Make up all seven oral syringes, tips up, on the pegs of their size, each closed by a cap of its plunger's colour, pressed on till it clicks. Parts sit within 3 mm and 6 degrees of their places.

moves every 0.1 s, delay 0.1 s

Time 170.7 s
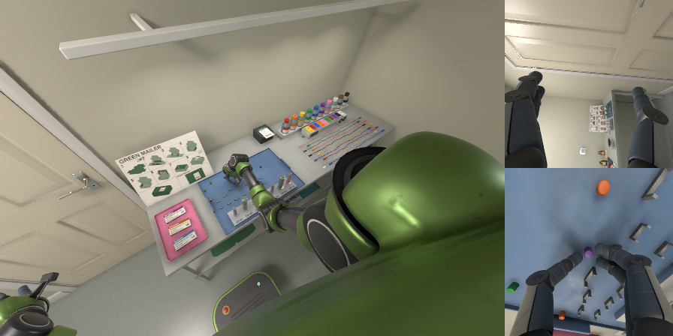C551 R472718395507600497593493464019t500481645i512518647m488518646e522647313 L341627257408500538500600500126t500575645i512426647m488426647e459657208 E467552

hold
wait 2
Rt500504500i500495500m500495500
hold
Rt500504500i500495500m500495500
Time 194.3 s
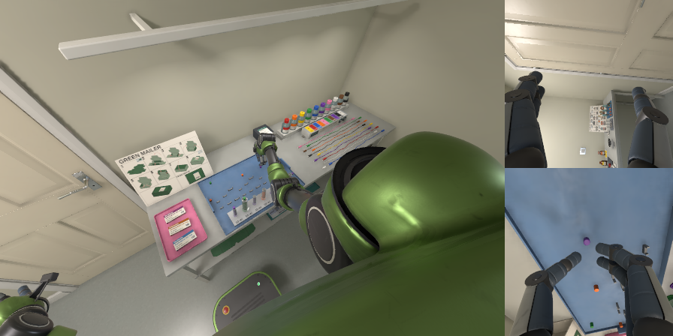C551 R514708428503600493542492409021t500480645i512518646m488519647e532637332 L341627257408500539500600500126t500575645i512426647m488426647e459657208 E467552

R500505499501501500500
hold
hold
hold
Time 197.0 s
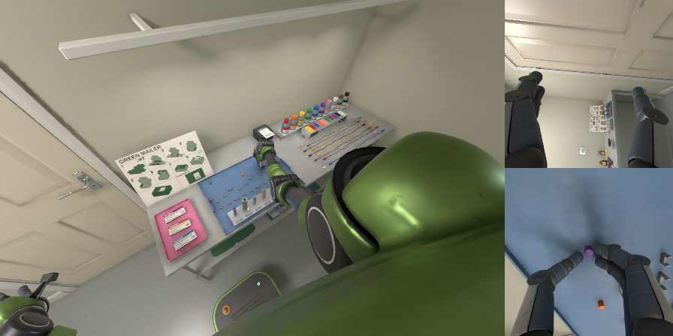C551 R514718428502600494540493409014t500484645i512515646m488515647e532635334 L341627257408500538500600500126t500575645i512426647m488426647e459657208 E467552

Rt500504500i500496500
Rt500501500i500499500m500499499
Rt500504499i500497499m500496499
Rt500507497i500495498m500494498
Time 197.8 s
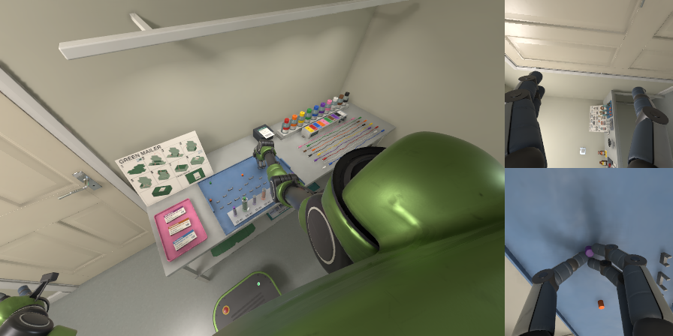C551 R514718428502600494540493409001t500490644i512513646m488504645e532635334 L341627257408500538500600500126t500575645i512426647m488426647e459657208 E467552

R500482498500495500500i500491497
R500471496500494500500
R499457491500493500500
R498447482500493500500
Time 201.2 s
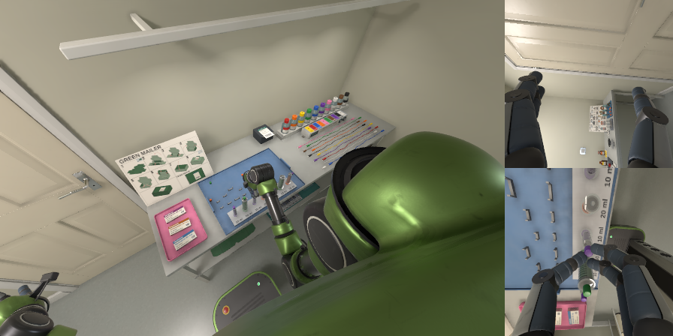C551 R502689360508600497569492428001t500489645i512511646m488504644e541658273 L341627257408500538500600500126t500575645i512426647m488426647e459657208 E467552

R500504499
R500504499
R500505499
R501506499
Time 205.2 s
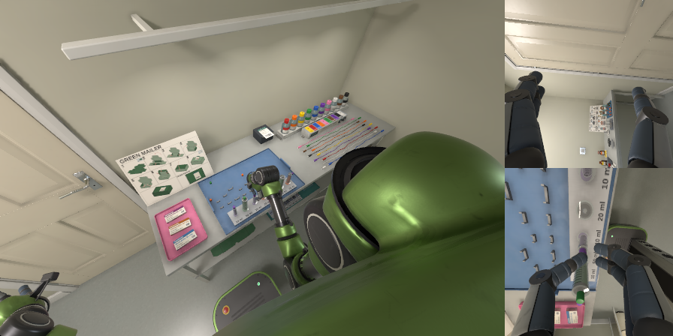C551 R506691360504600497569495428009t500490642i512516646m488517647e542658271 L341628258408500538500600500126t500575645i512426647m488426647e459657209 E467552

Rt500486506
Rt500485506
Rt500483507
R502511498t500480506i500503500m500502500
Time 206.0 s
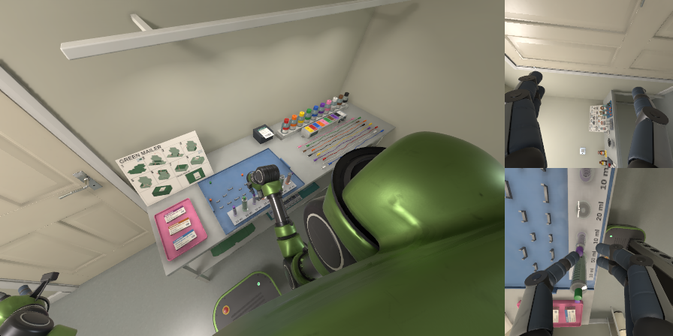C551 R505688359504600496571494429029t500472648i512519646m488518647e541658271 L341627257408500538500600500126t500575645i512426647m488426647e458657209 E467552

R457469506499495500500t500508498
R444474506500495500500t500513497
R435482507500495500500t500512497
R431490508500495500500
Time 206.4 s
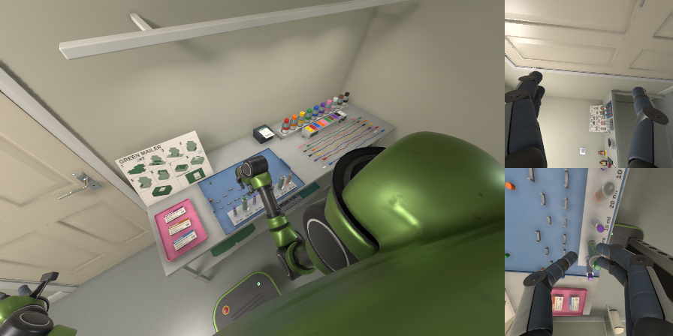C551 R491679361505600496574493434026t500476647i512519646m488518647e538658280 L341627257408500538500600500126t500575645i512426647m488426647e458657208 E467552

R430496509500495500500
R430501509500495501500
R431509509500495501500
R434517508500495501500
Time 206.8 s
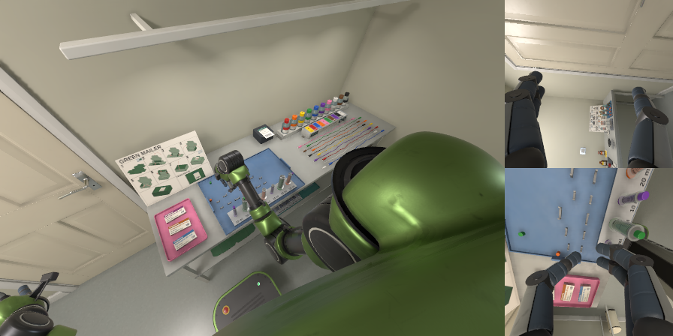C551 R468678364506600496578492438021t500480646i512519646m488518647e528655291 L341627257408500538500600500126t500575645i512426647m488426647e459657208 E467552

R440529507501495501500
R447541506501495501500
R459553505501495501500
R470560504500495501500
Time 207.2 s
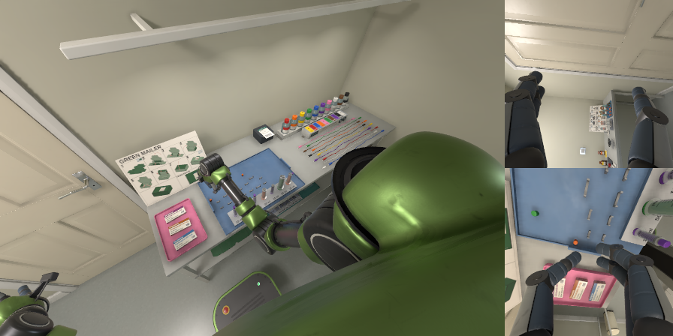C551 R448688367506600496582492443021t500480646i512519646m488518647e518652298 L341627257408500538500600500126t500575645i512426647m488426647e459657208 E467552

R482559502500495501500
R492551501500495501500
R498537500
R501523500
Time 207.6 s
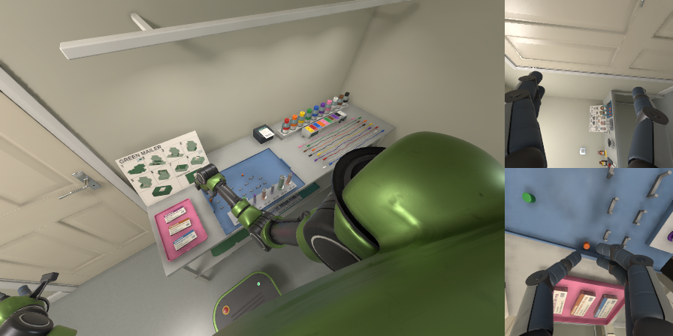C551 R442707367507600496585492448021t500480646i512519646m488518647e514650299 L341627257408500538500600500126t500575645i512426647m488426647e459657208 E467552

R501512500
R501506500
hold
hold
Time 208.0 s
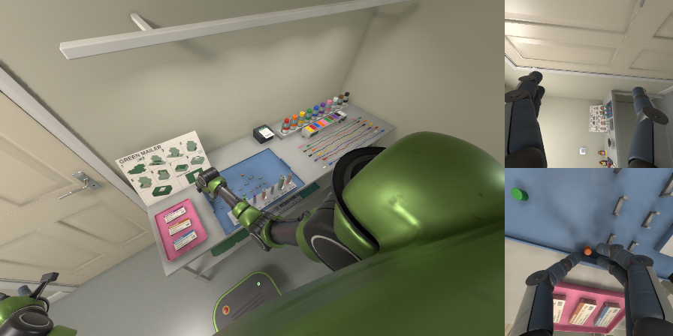C551 R441711368506600496585493448021t500480646i512519646m488518647e514650300 L341627257408500538500600500126t500575645i512426647m488426647e459657208 E467552

hold
R501501500
R501504501
R501508501
R501511501
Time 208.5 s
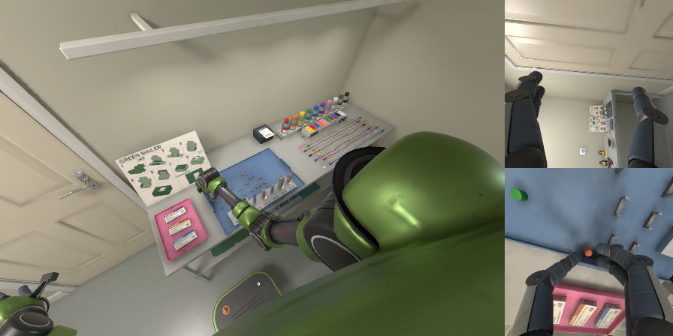C551 R441712368506600496585493448021t500480646i512519646m488518647e514650300 L341627257408500538500600500126t500575645i512426647m488426647e459657208 E467552

R501513500
R501512500
R501510499
R501506500
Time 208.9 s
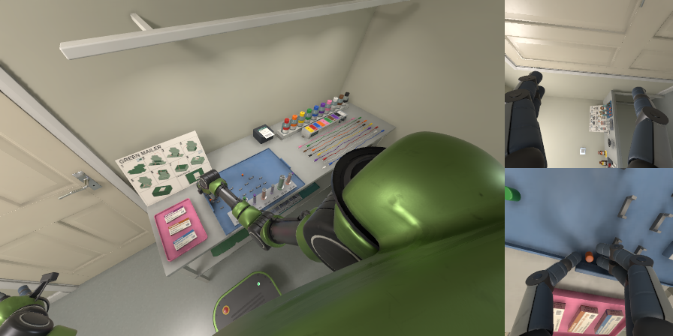C551 R441716368506600496585493448021t500480646i512519646m488518647e514650300 L341627257408500538500600500126t500575645i512426647m488426647e459657208 E467552

R501503499
hold
hold
Rt500506500i500496501m500495500
hold
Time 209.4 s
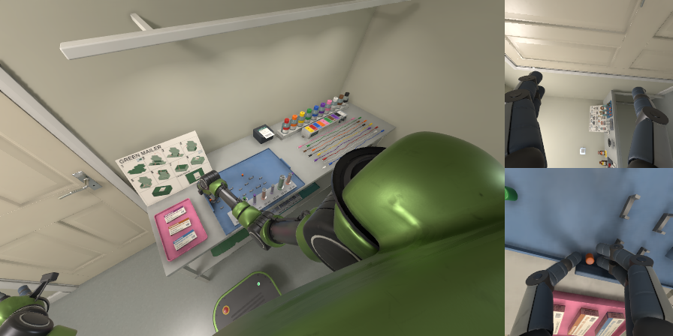C551 R441718368506600496585493448021t500480646i512519646m488518647e514650300 L341627257408500538500600500126t500575645i512426647m488426647e459657208 E467552

Rt500506500i500496500m500495500
Rt500505500i500494500m500495500
Rt500503499i500498499m500498499
Rt500506498i500495499m500496499
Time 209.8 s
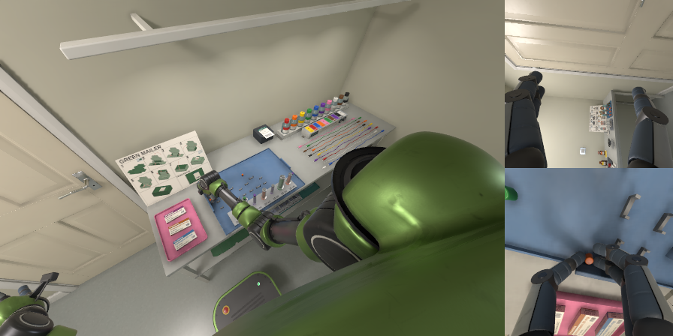C551 R441718368506600496585493448009t500487646i512513647m488513647e514650300 L341627257408500538500600500126t500575645i512426647m488426647e459657208 E467552

Rt500509496i500494497m500494497
Ri500494498m500493498
R500497500m500492497
R501492500t500505498m500491497
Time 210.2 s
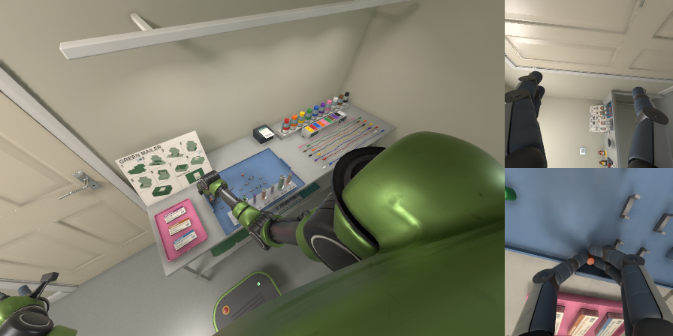C551 R442718368506600496585493448002t500491644i512508644m488513647e514650300 L341627257408500538500600500126t500575645i512426647m488426647e459657208 E467552

R501482500
R503471499
R508458499
R515447499
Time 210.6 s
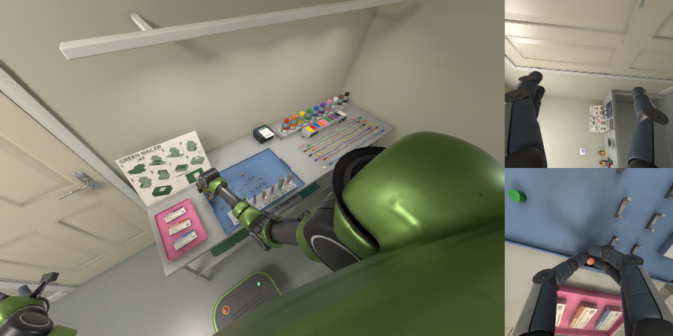C551 R442712368506600496585493448002t500491644i512506644m488513647e514650300 L341627257408500538500600500126t500575645i512426647m488426647e459657208 E467552

R525443500
R536444501
R547452501
R556462501
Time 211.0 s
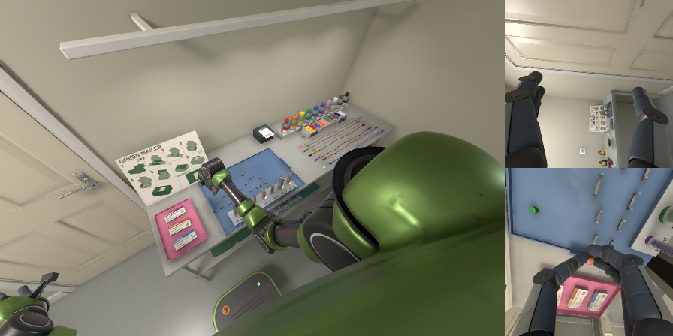C551 R450694369506600497585494448002t500491644i512506644m488513647e518651298 L341627257408500538500600500126t500575645i512426647m488426647e459657208 E467552

R562472501
R566481501
R568488501
R569494501
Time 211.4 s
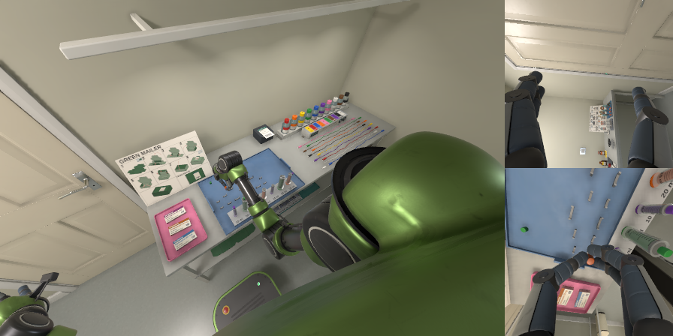C551 R470684369505600497585494448002t500491644i512506644m488513647e526654294 L341627257408500539500600500126t500575645i512426647m488426647e459657208 E467552

R569497501t500504499m500490496
R569499502
R569500502
R570500501
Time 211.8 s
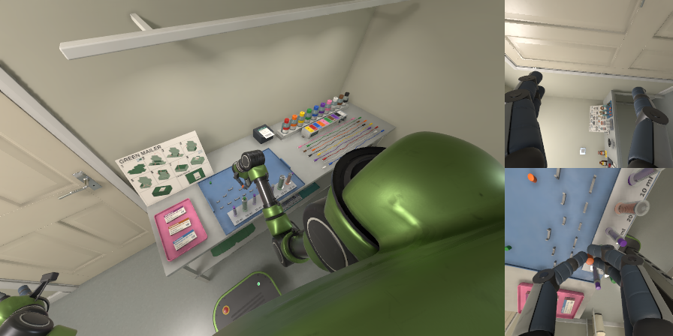C551 R493683370505600496585494448002t500490645i512506644m488512646e534656288 L341627257408500539500600500126t500575645i512426647m488426647e459657208 E467552

R565500501
R557500501t500506498i500499500
R542502500
R525504500
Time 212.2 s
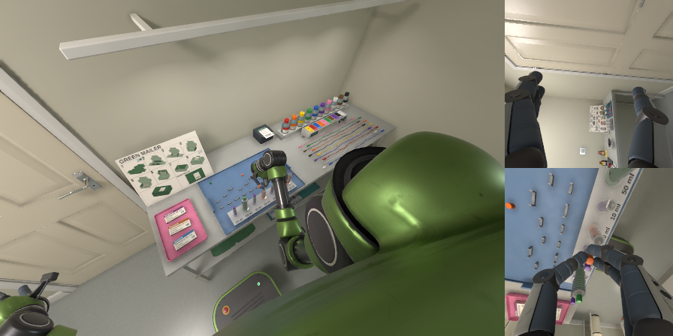C551 R513684371505600497585494448002t500490645i512506644m488512646e539657284 L341627257408500539500600500126t500575645i512426647m488426647e458657208 E467552

R512504499
R504504499
hold
hold
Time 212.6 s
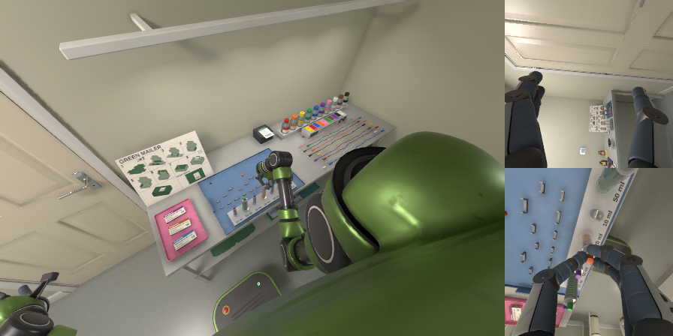C551 R518685371506600496585493448002t500490645i512506644m488512646e540657283 L341627257408500538500600500126t500575645i512426647m488426647e459657208 E467552

R500500499
hold
R500500499
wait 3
R501501499
R502502498
R502503498
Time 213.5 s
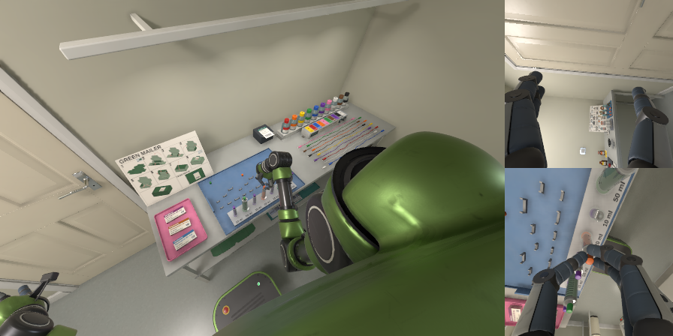C551 R518686371506600496585493448002t500490645i512506644m488512646e540657283 L341627257408500538500600500126t500575645i512426647m488426647e459657208 E467552

R502504499
R501505499
R501505499
R500505499
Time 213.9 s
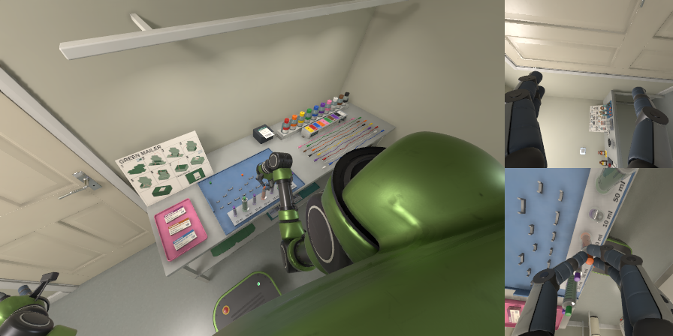C551 R518687371506600496585493448002t500490645i512506644m488512646e540657282 L341627257408500538500600500126t500575645i512426647m488426647e459657208 E467552

R500505499
R500505499
R501505499
hold
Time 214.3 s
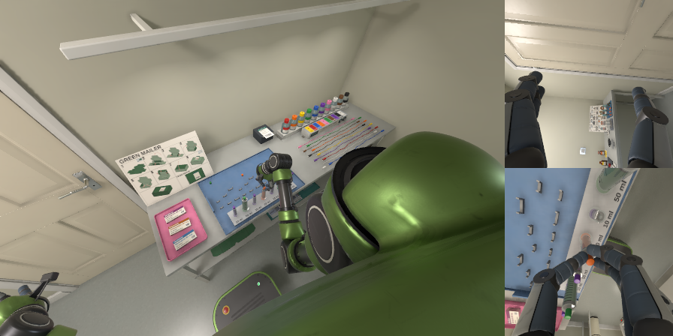C551 R518688371506600497585493448001t500491645i512506644m488512646e540657282 L341627257408500538500600500126t500575645i512426647m488426647e459657209 E467552

hold
Rt500502499i500502501m500491497
Rt500501500i500503502m500493498
Ri500503501
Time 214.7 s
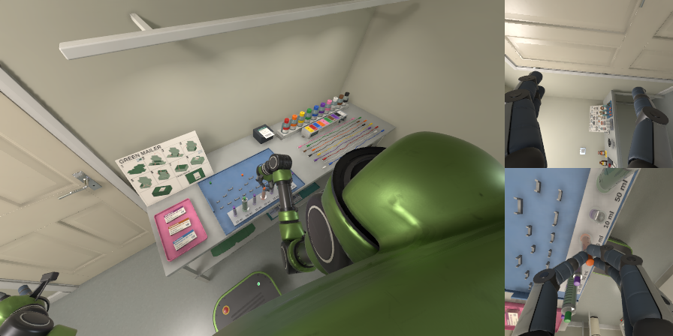C551 R518689371506600496585493448002t500490645i512506644m488512646e540657281 L341627257408500538500600500126t500575645i512426647m488426647e458657208 E467552

R500500499m500495498
Rt500502499i500500499m500498499
Rt500501500i500499500m500501500
Rt500499500i500501500m500502500
